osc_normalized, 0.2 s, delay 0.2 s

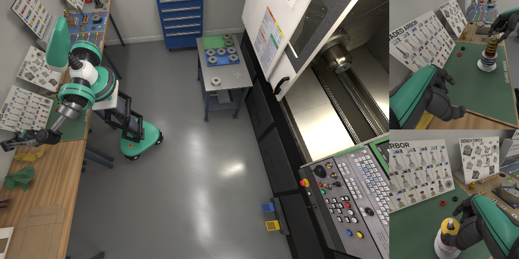R 401 -28 195, 39 33 -86, 63 -77 -1, 28, tips 15 17 124, 15 76 125, 6 43 74, -10 40 66, -22 39 59. L 497 273 202, -41 -28 -87, -57 82 1, 35, tips 15 -13 125, 15 -81 125, 7 -44 74, -10 -41 66, -21 -39 60. Base. Camera -684 943 1361, -4 -43 -90, -99 13 -2

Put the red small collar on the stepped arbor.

[-0.038, -0.081, 0.111, 0.000, 0.000, 0.056, 0.43, 0.000, 0.000, 0.000, 0.000, 0.000, 0.000, 0.000, 0.000, 0.000, 0.000, 0.000, 0.000, 0.000, 0.000, 0.000, 0.000, 0.000, 0.000, 0.000, 0.000, 0.000, 0.28, 0.000, 0.000, 0.000, 0.000, 0.000, 0.000, 0.000, 0.000, 0.000, 0.000, 0.000, 0.000, 0.000, 0.000, 0.000, 0.000, 0.000, 0.000]
